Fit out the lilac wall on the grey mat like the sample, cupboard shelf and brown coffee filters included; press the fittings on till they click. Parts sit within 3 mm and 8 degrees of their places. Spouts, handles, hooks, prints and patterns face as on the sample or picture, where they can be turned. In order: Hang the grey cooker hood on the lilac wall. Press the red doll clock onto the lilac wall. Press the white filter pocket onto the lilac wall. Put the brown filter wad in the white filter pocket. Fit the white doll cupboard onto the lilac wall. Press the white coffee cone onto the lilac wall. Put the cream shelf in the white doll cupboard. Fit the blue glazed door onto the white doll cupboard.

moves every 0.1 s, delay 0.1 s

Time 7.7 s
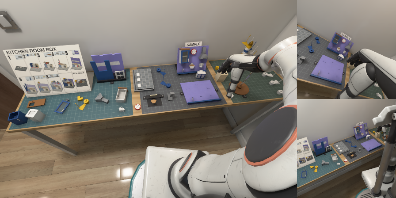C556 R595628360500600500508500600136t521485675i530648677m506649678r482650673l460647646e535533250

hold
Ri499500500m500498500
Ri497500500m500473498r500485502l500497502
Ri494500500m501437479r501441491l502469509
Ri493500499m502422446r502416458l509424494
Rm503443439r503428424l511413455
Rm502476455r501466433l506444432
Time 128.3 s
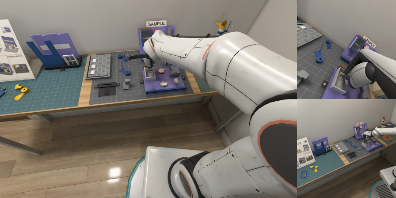C556 R501632387500599511493489599000t521557676i523576678m509563589r486560580l469560572e541533257

R501502499
R500503500
R501504500
R501505499
R501505499
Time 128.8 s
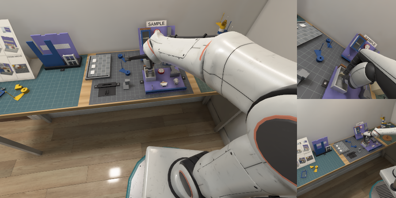C556 R501634387501599510493490599000t521557676i523576678m509563589r486560580l469560572e540533259

R500505499
R500505499
R501505499
R501505500
R501505500
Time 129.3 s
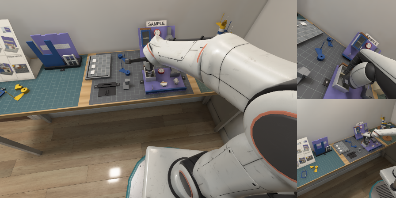C556 R501637387501599510493490599000t521557676i523576678m509563589r486560580l469560572e540533260

R501504499
R501504499
R500504500
R501503500
R501499499t506530488m500501499r500501499
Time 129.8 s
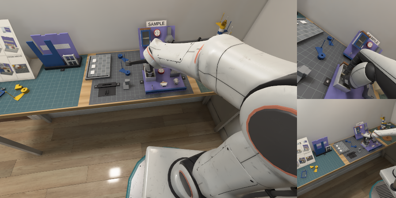C556 R501639387501599511493490599000t521557676i523576678m509563589r486560580l469560572e540533261

hold
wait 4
Rt504521492i504479491
Rt501506498i501494498
Rt500499500i500501500
Rt500499500i500501500
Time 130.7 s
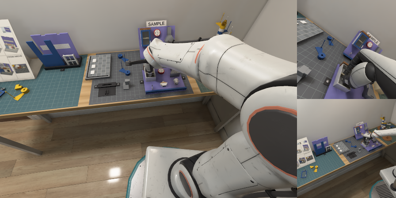C556 R501639387501599510493490599000t521557676i523577678m509564589r486561579l469560572e540533261

Rt500498500i499502500
Rt500498500i499502500
Rt500495500i499505500m500500503r500499502l500499502
Ri499505500m500500506r500498506l501498505
Rt501496500m500499507r500498505l501495506
Ri500501500m499498510r500498508l500499506
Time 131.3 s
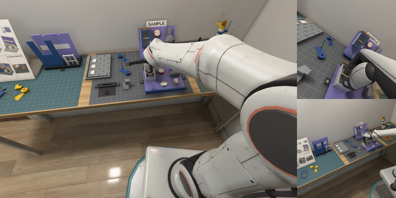C556 R501639387501599510493490599002t520550677i522583678m509564593r486559583l469558575e540533261

Rm499499506r500500506l500499503
R500494499m499501505r500500505l501500502
R500488499m500500503r500500503l501500502
R501479500m500500503r500500503l501500502
R501474500r500500503l500500502
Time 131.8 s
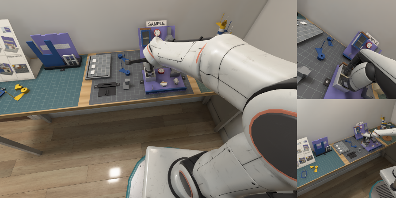C556 R501636386501599510493490599003t521549677i523583678m509563602r486558591l469556581e540533258

R501473499m500500502r500499502l500500503
R500474499m500499502
R500482500l501500502
R500488500m500499501l501499501
hold
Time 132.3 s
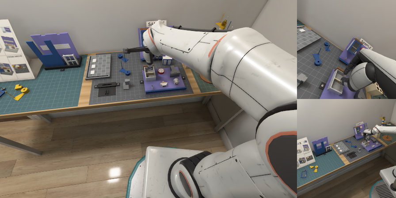C556 R501623387501599511493490599002t521549677i523583678m509562605r486557594l470556584e542533255

R501498500
hold
hold
Ri500501500
Rt500492502i499512502
Rt499472504i498533504
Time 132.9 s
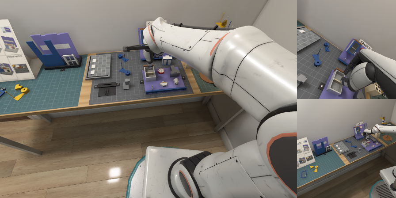C556 R501623387501599510493490599002t521549677i523583678m509562605r486557594l470555585e542533255

Rt500453502i498549501
Rt501449498i500544498
Rt501463495i501533494
Rt500479496i501518496
hold
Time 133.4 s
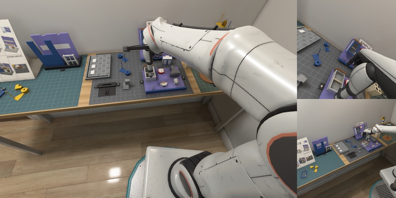C556 R501623387501599510493490599090t522490677i522643678m509562605r486557594l470555585e542533255

hold
Rt500499500
hold
B500502500
B498507500
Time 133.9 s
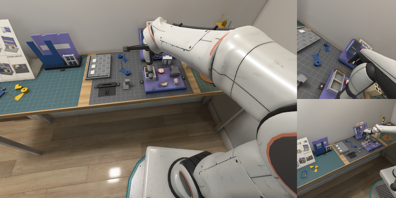C556 R501623387501599510493490599099t521484675i522649676m509562605r486557594l470555585e542533255

B497513500
B495520500
B494527500
B492534500
B491539500
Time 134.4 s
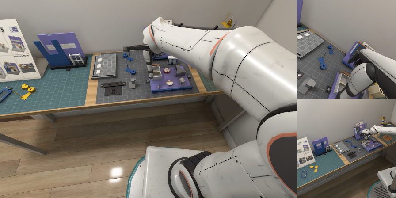C556 R500623387501599510493490599099t521484675i522649676m509562605r486557594l470555585e543533255

B490544500
B489549500
B487554500
B486558500
R500499499 B486562501
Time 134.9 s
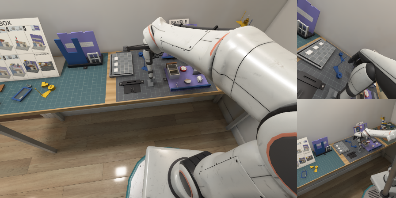C556 R500623387501599510493490599099t521484675i522649676m509562605r486557594l470555585e542533255

B486564501
B485566500
B484569500
B484569500
B483570500
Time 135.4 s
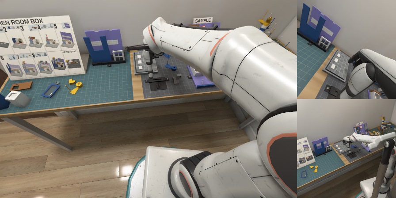C556 R501623387501599510493490599099t521484675i522649676m509562605r486557594l470555585e546533255

B483570500
B484569500
B485568500
B485566501
B485562501
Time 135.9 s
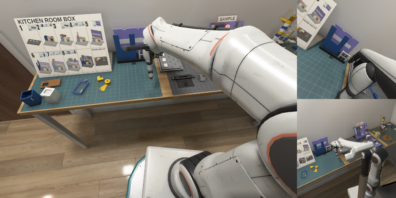C556 R501623387501599510493490599099t521484675i522649676m509562605r486557594l470555585e546533255

B486557500
B488554500
B489550500
B490545500
B490541500
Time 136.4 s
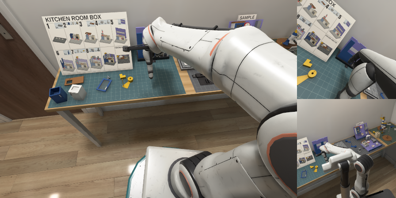C556 R501623387501599510493490599099t521484675i522649676m509562605r486557594l470555585e542533255

B492534500
B494528500
B495521500
B496515500
B498508500
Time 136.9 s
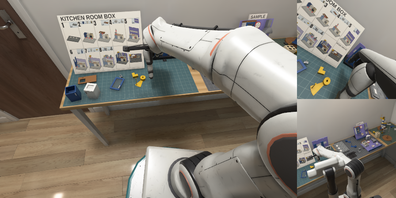C556 R501623387501599510493490599099t521484675i522649676m509562605r486557594l470555585e542533255

hold
hold
hold
hold
hold
hold
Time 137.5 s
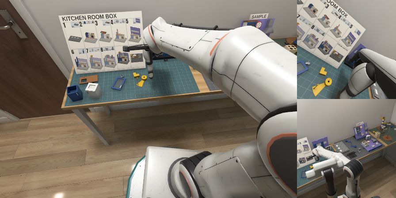C556 R501623387501599510493490599099t521484675i522649676m509562605r486557594l470555585e542533255

R495499497500504500500t500507501i500488502
R488499494499509501500t500513501i500482502
R481500491499516502500t500514501i500484501
R478500490499523502500t500510501i500488500
R478499491499527502500i500488500
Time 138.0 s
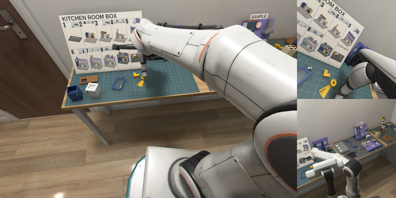C556 R493623383500600509518491598075t521499678i522629678m509562605r486557594l470555585e541533258

R479499492499529502500i500488500
R479499492498531502500t500501498i500488500
R481500492498530502500t500507499i500488492
R482501492498530502500t500510500i500490489
R482500492497531501500t500510500i500495492
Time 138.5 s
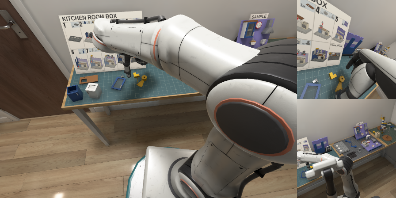C556 R482622379500600507568495573057t522507677i522608671m509562605r486557594l470555585e529534271

R483500492497531501500t500511500i500499496
R483501492497530501500t500510500
R482501492497530501500t500510496
R481501492497530501500t500509492
R480501491497530502500t500506491
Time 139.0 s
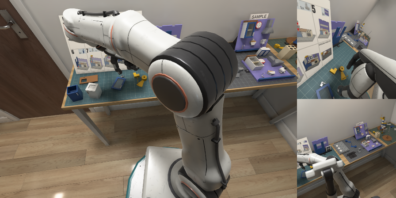C556 R473622375501600504596498528042t522521675i522607667m509562605r486557594l470555585e515541283

R478503490497530502500t499503493
R476509489497529501500t500501500i500498500
R475517489497526501500t500500498i499500500
R482524492498515501500t500500498
R490528495
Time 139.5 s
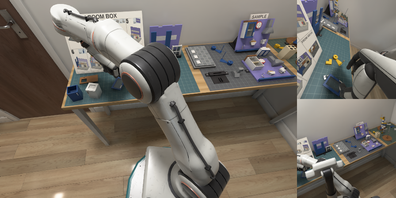C556 R460629369501600501597500476037t522526667i521606667m509562605r486557594l470555585e499556299

R496522497499500501500
R499515498
hold
R501500499
R501499499
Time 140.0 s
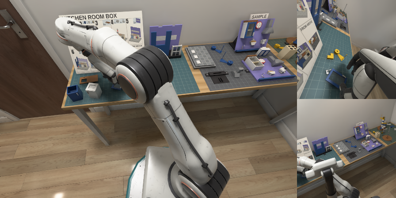C556 R458636369500600500597500476037t522526666i521607667m509562605r486557594l470555585e498557300

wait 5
R501499498
hold
R501499499
hold
R501500501
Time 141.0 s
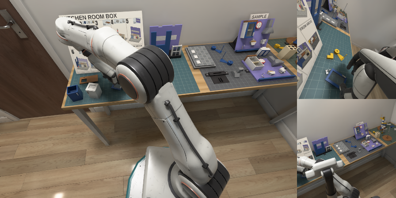C556 R458636368500600500597500476037t521526666i521607667m509562605r486557594l470555585e498557299

R500503502
R499506504
R497510507500501500500
R497512508
R499512505500501500500
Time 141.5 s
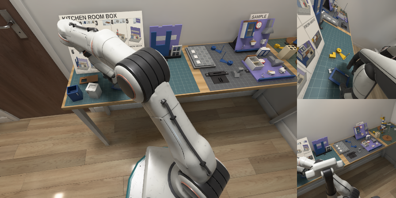C556 R457640371500600500597500475037t521526666i521607667m509562605r486557594l470555585e496559302

R500510502
R500510501
R500508500
R501506500
R501503499
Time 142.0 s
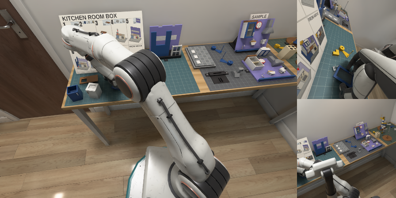C556 R457646372500600500597500474037t521526666i521607667m509562605r486557594l470555585e495562304

hold
hold
R501503499t502505491i502496491
R501505499
Rt502505491i502496491
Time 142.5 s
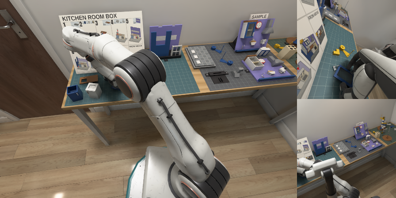C556 R457648372500600500597500474031t523530658i523603660m509562605r486557594l470555585e495563304

Rt501504496i501495496
Rt499502503i500497500
Rt499503502i500496500m500500498r500500498l500501498
Rt499504501i500496499m500500496r500501496l500501497
Rt500503499m500500496
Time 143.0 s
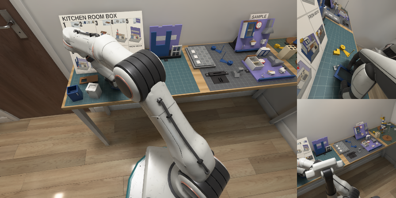C556 R457648372500600500597500474028t523532658i523601658m509562603r486557592l470556583e495562304

Rm500500497l500500498
Rt500504499i501496498m500500498r500500498
R501499499t500505499i501495498m500500498l501500498
R501492499m500500498r500500498
R501482499t500506498i501494498m500500498r499501498l501501498
R501467499
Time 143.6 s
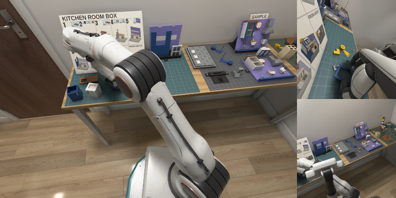C556 R457647372500600500597500474028t523532658i523601657m509562599r486558588l470556580e495562304

R502454499t500508497i501493497m500500498r500501498l500501498
R509445500
R519446500t500509497i501492497m500501498r500501498
R534455501500499500500t501511495i501491497m500501498l500500499
R548467502
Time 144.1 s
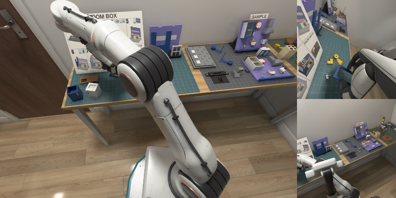C556 R462620373499600500597501475028t523532657i523601657m509562596r486559586l470558578e502554300

R557481502500498499500t501512495i502489497m500500498r500500498l501500499
R561492502500498499500
R563498502500498499500t501513496i502488496m500500498r500501498l501500498
R563499502500497499500
R561499502500497499500t501514495i502486495m500500498r499501498l500501499
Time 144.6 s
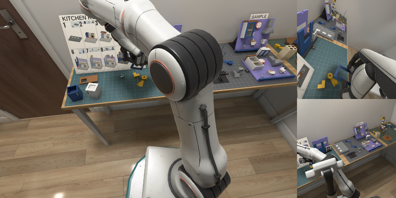C556 R490613374499600500598501478028t524532656i524601657m509563594r486559584l470558576e517544292

R563499502500497498500
R563499503500497498500
R562500503500496499500t501516495i502484494m500501499r500501499l500500499
R561500504500496499500
R561499505500496499500t501517494m500501498r500501498l500501498
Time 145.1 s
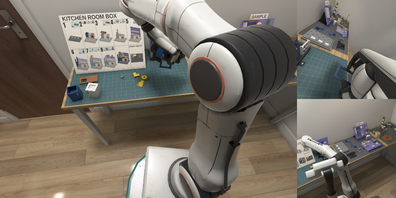C556 R523614377499600500599501485029t524532656i523601657m509563592r485560582l469558575e531537282

R561499506501496499500t501518494i503483494
R561499507501496498500
R562499508501496498500
R561499509501496499500
R562499511501496499500
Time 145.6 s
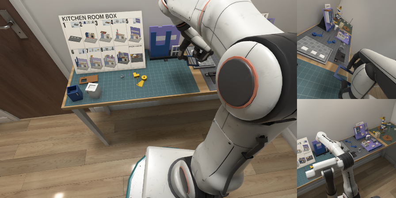C556 R559613381499600500600501494029t524532656i524601657m509564590r486561580l468559573e539535276

R561499512501496498500
R560500512501496498500
R560500513501496499500
R559500514501496499500
R559499515501496498500
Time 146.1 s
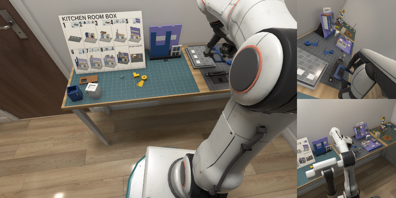C556 R589614387498600499600502501029t524532656i524601657m509564590r486561580l468559573e544536281

R559499516501496498500
R559499517502496499500
R558500517502497499500
R559500517502497499500
R559500518501497499500
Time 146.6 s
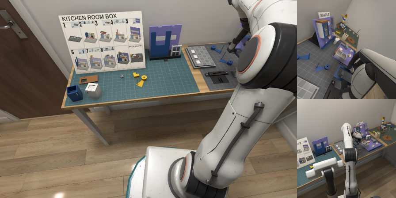C556 R621613397498600499600502509029t524532656i524601657m509564590r486561580l468559573e554541292

R559500517501498498500
R558503517502498498500
R557509516
R547523513502499499500
R534535510
